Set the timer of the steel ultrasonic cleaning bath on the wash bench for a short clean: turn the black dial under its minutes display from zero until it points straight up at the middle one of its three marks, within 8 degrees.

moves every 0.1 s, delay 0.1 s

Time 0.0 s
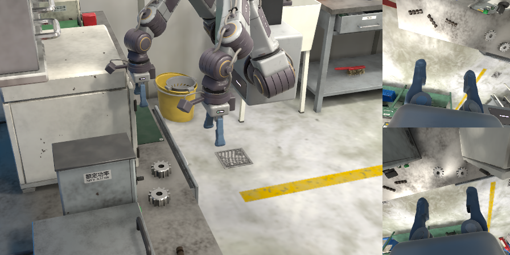C530 R465678590500600500473500596072e498595638 L515662512500600500473500596072e532586568

hold
Le506497499
Le514494497
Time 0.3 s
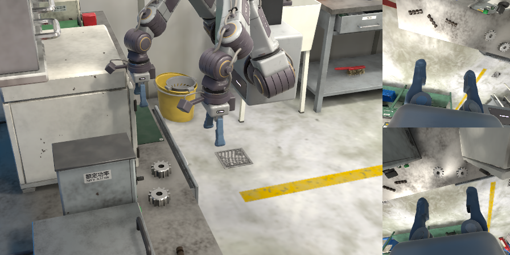C530 R465678590500600500473500596072e498595638 L515662512500600500473500596072e532586568

Le522491494
Le525490492
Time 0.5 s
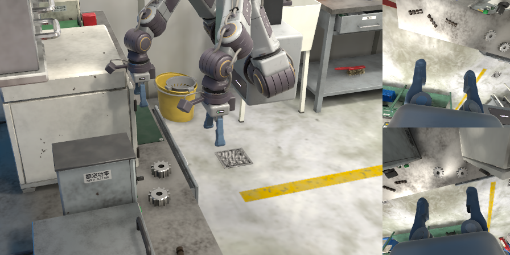C530 R465678590500600500473500596072e498595638 L515662512500600500473500596072e535584568

hold
hold
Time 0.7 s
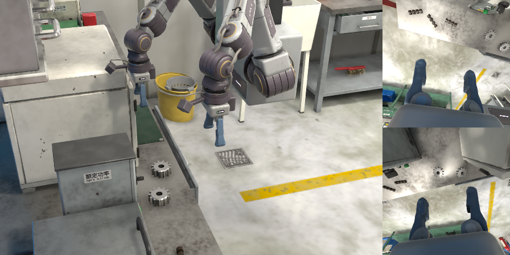C530 R465678590500600500473500596072e498595638 L515662512500600500473500596072e539583566

hold
hold
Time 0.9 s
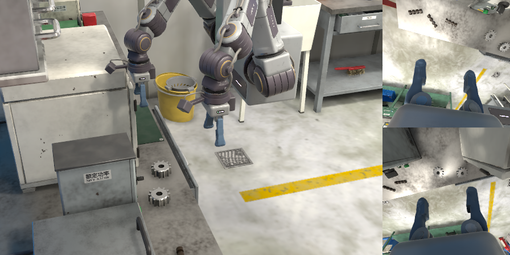C530 R465678590500600500473500596072e498595638 L515662512500600500473500596072e539583566

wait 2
Re494502504
Re489503506
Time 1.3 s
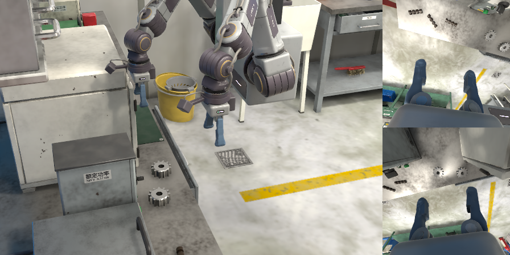C530 R465678590500600500473500596072e498595638 L515662512500600500473500596072e539583566

hold
Re491503505
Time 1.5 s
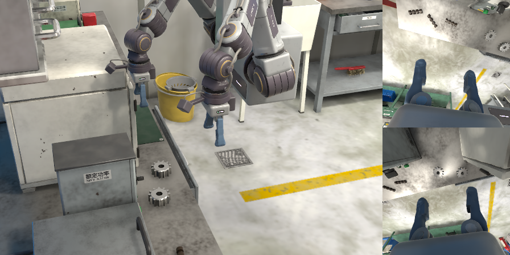C530 R465678590500600500473500596072e496595640 L515662512500600500473500596072e539583566

hold
hold
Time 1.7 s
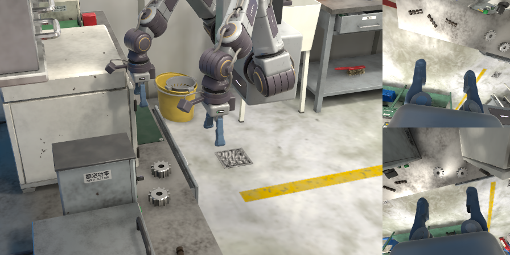C530 R465678590500600500473500596072e495596640 L515662512500600500473500596072e539583566

hold
hold
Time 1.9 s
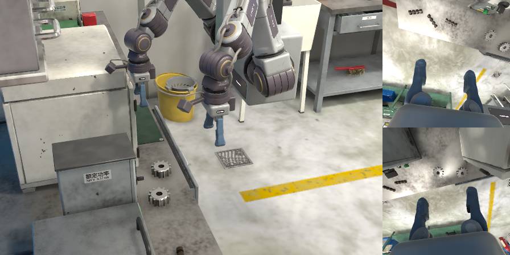C530 R465678590500600500473500596072e495596640 L515662512500600500473500596072e539583566

hold
B494498500
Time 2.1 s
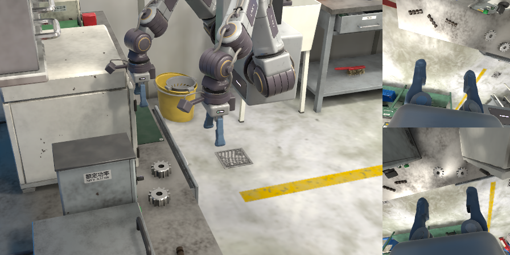C530 R465678590500600500473500596072e495596640 L515662512500600500473500596072e539583566

B481494500
B466489500
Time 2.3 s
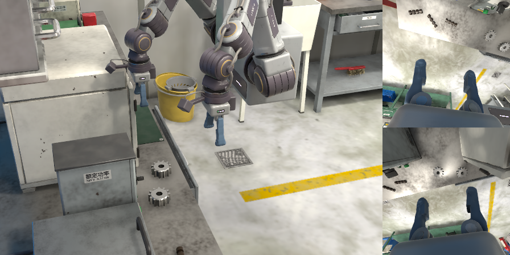C530 R467678592500600500473500596072e497596642 L517662513500600500473500596072e542583568

B457485500
B455485500
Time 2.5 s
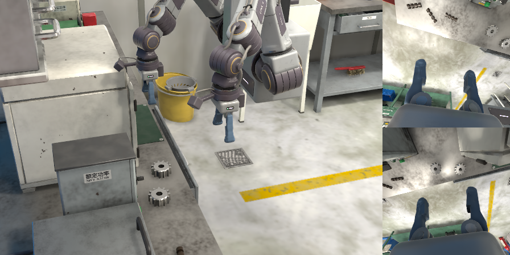C530 R475678597500600500473500596072e505596647 L526662519500600500473500596072e550583573

B462487500
B476492500
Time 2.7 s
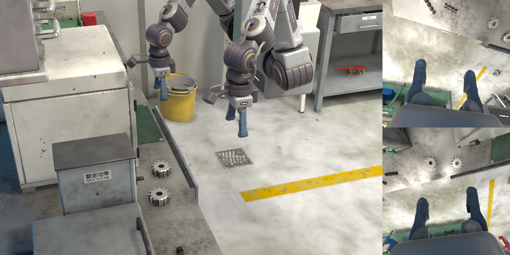C530 R483678603500600500473500596072e513596652 L534662525500600500473500596072e557583578

hold
hold
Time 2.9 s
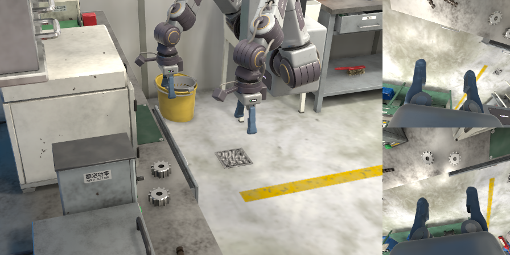C530 R485678605500600500473500596072e515596654 L536662526500600500473500596072e560583580

hold
hold
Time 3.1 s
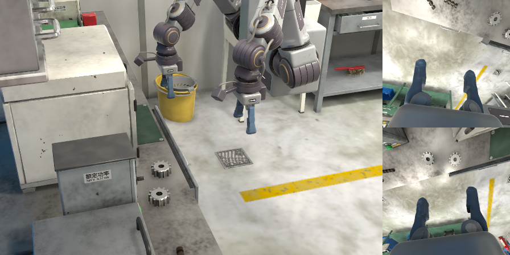C530 R484678604500600500473500596072e514596654 L535662525500600500473500596072e559583580

hold
hold
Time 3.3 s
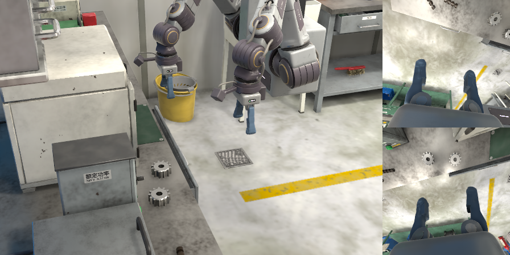C530 R484678604500600500473500596072e514596654 L535662525500600500473500596072e559583579

L490509504502496507468
L479519507503493514500e496501489
L468530511505490520500e486504486
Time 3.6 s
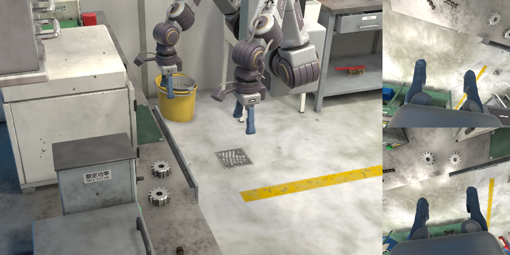C530 R484678604500600500473500596072e514596654 L534663526497600501471498596072e559582578

L462535514505489522500e480506482
L459538515506488523500e482507476
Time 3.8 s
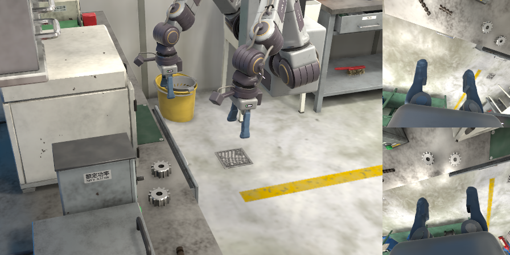C530 R484678604500600500473500596072e514596654 L529668528486599503467493594060e556584575

L459538515506487524500e479509474
L459537514505487524500e475514472
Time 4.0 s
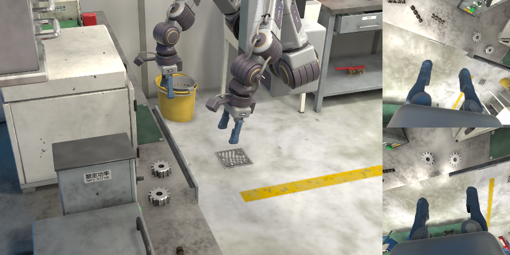C530 R484678604500600500473500596072e514596654 L522674530474596505462485591043e553585571

L459536513505487524500e473517469
L460535513505488524500e474520464
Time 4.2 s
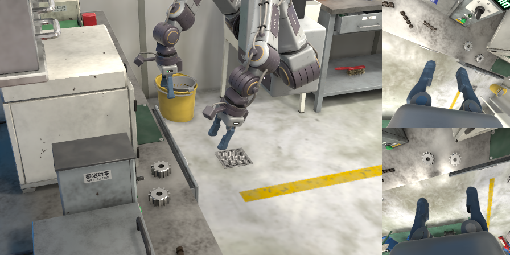C530 R484678604500600500473500596072e514596654 L515680533461592506458477588040e548587567

L461535512505488524500
L462533511505488524500
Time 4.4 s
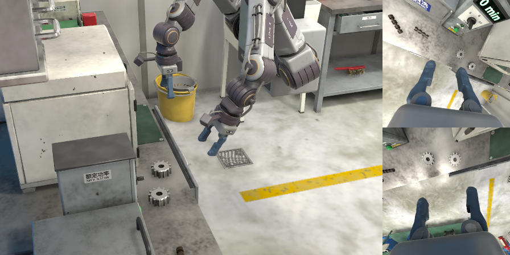C530 R484678604500600500473500596072e514596654 L509686535450586506456469584040e544591561

L463532511505488524500e481534450
L464530510506488524500e483540448
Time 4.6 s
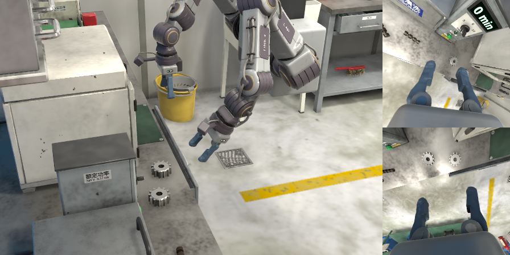C530 R484678604500600500473500596072e514596654 L503692537439579505455461580040e540596554

L465529509505487524500e483548448
L465528508505487524500
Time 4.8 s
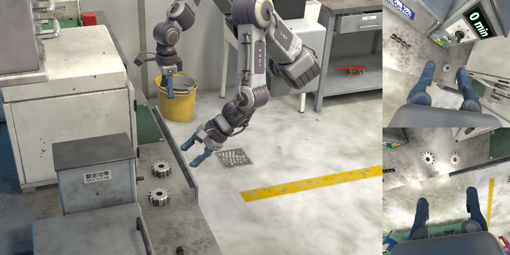C530 R484678604500600500473500596072e514596654 L497697539429570503456452576040e537603546

L466527508505487523500
L467526506506487523500
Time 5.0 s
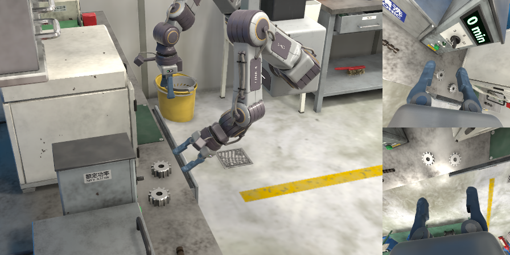C530 R484678604500600500473500596072e514596654 L491701540420560500458444572040e534612538

L468525505505487523500
L468523503505487524500
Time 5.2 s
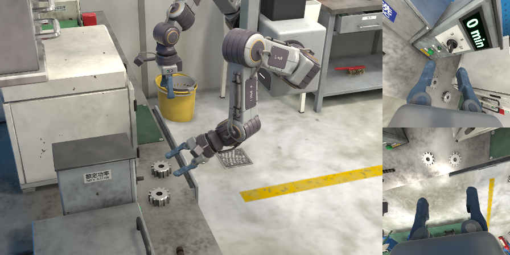C530 R484678604500600500473500596072e514596654 L485705542413550496461437567040e532623533

Re500500501 L468522502505487524500e497584482
L469519499506487523500e504581487
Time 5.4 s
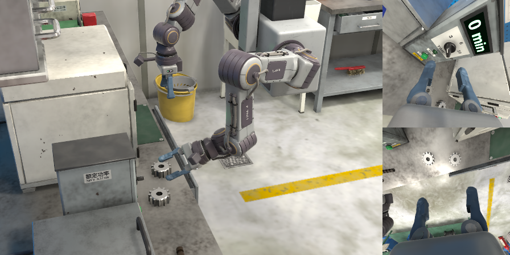C530 R484678604500600500473500596072e514596654 L480709542408539492465430562040e530636530

L469515495506487523500e510576491
L471508492505488523500e512569498
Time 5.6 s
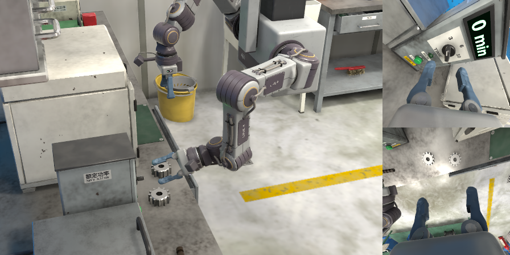C530 R484678604500600500473500596072e514596654 L475712543405527486470424557040e531649528

L474503491505488522500e517564500
L481500491504490519500e519554501
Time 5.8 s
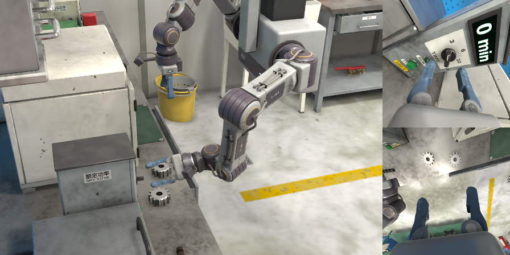C530 R484678604500600500473500596072e514596654 L470713542403516481476419553040e533659528

L486499491503492515500e518544502
L492499493502494510500e513529502
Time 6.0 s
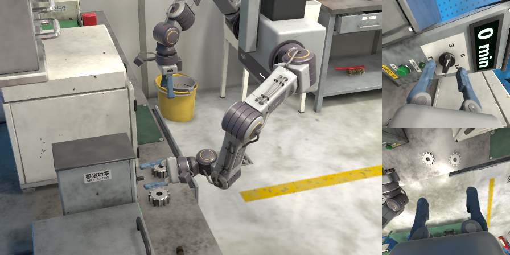C530 R484678604500600500473500596072e514596654 L466713541403506476482415549040e536666528

L496499496
hold
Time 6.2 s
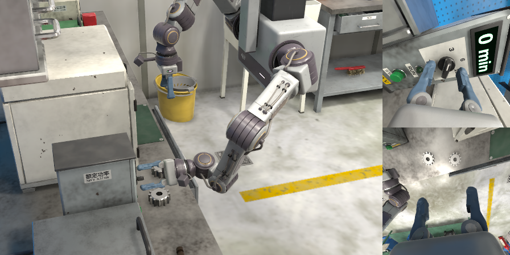C530 R484678604500600500473500596072e514596654 L465713539404501472485414548040e538670528

L500500500500500501500
L500500500
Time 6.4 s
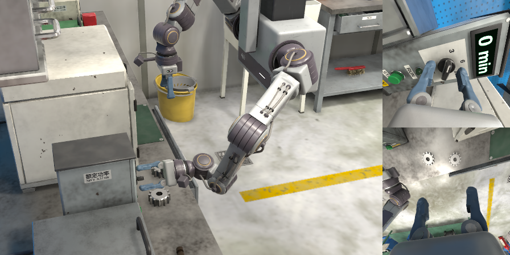C530 R484678604500600500473500596072e514596654 L465713539404501472485413548040e538670528

L500500500
hold
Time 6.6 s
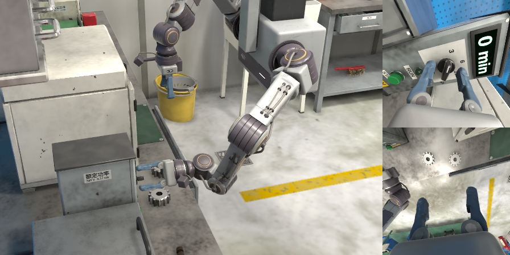C530 R484678604500600500473500596072e514596654 L465713539404500472486413548040e538670529

L500500500500500500460
hold
hold
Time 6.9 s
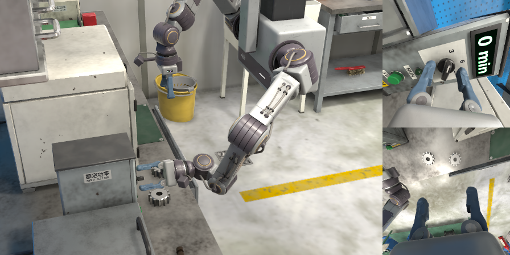C530 R484678604500600500473500596072e514596654 L465713539404500472486413548038e538670528

hold
hold
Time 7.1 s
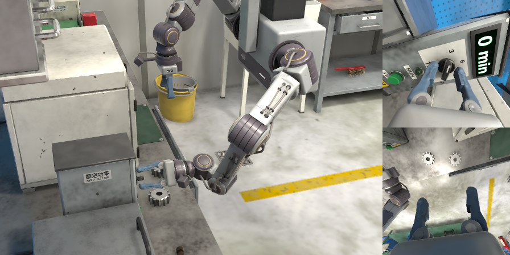C530 R484678604500600500473500596072e514596654 L465713539404500472486413548022e538670529

hold
hold
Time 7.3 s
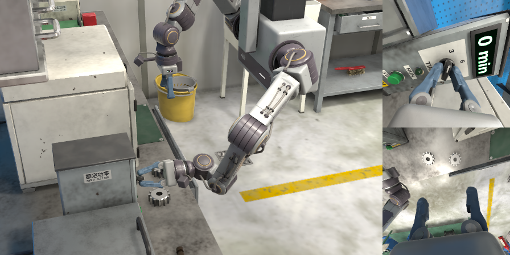C530 R484678604500600500473500596072e514596654 L465713539404500472486413548011e538670529

hold
hold
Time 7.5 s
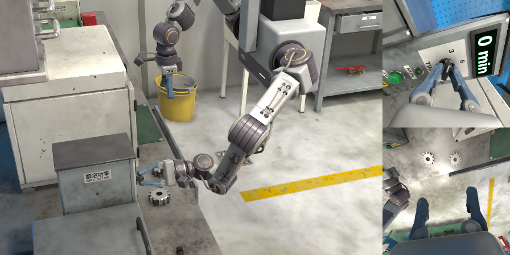C530 R484678604500600500473500596072e514596654 L465713539404500472486413548011e538670529

hold
L500500500494500498500
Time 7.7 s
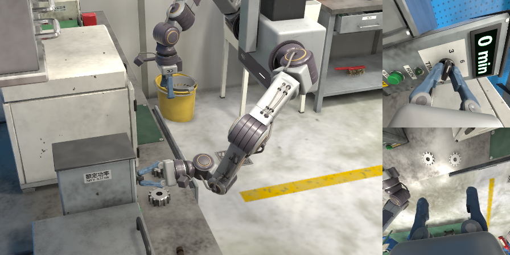C530 R484678604500600500473500596072e514596654 L465713539404500472486413548010e538670529

L500500500485500495500e504503498
L500500500471500491500e509506496
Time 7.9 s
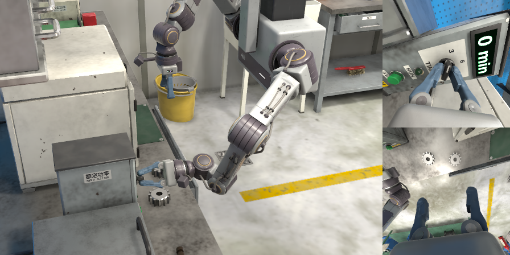C530 R484678604500600500473500596072e514596654 L465713539404500472485415550010e538670528

L500500500459500487500e514509494
L500500500449500484500e516511494
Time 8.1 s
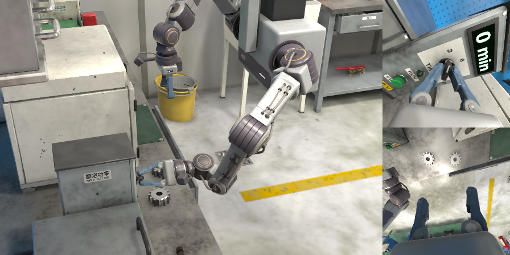C530 R484678604500600500473500596072e514596654 L465713539404500472481425563010e540672528

L500500500444500483500e517511494
L500500500446500484500e516511495
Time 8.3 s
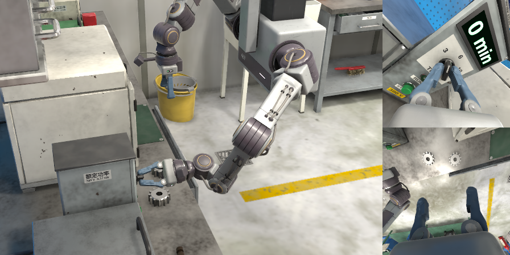C530 R484678604500600500473500596072e514596654 L465713539404500472476448582010e543674527

L500500500454500486500e514510497
L500500500467500490500
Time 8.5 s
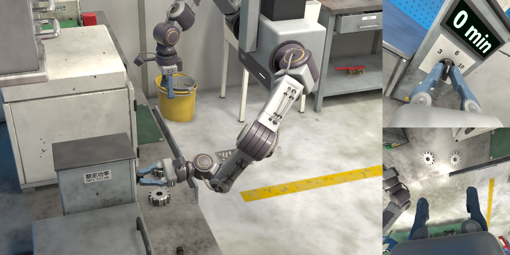C530 R484678604500600500473500596072e514596654 L465713539404500472473477593010e545675526

L500500499481500494500
hold
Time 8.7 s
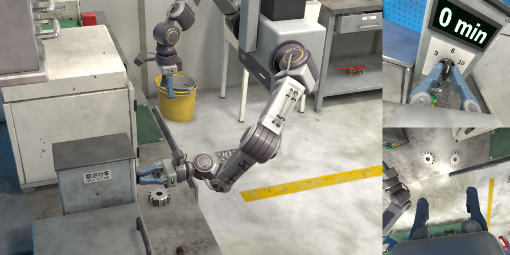C530 R484678604500600500473500596072e514596654 L465713539404500472472495596010e546676526

hold
hold
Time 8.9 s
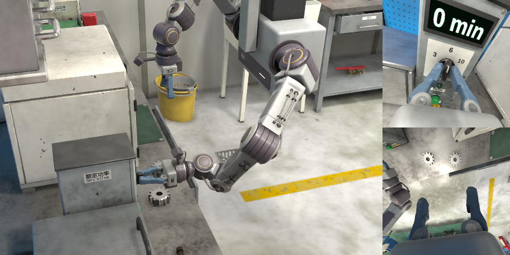C530 R484678604500600500473500596072e514596654 L465713539404500472472500596010e546676526

hold
L501500500500500500540
L502500500500500500540e504503499
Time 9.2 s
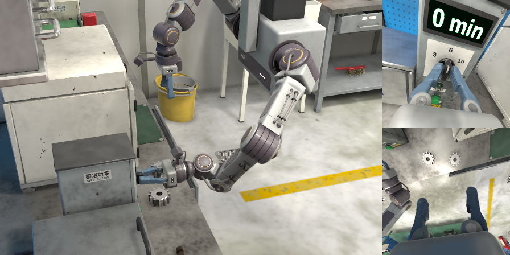C530 R484678604500600500473500596072e514596654 L465713539404500472472500596010e546676526

L502501500500500500540e505504499
L503500501500500500540e507505499
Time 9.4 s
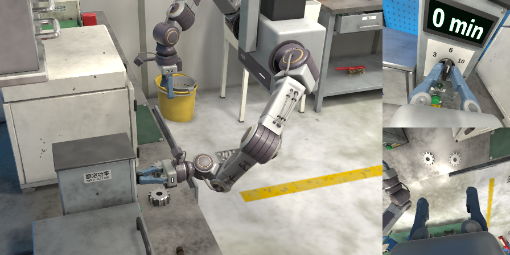C530 R484678604500600500473500596072e514596654 L465713539404500472472500596017e547676525

L508500503500500500540e510506498
L514500504500500500540e514508497
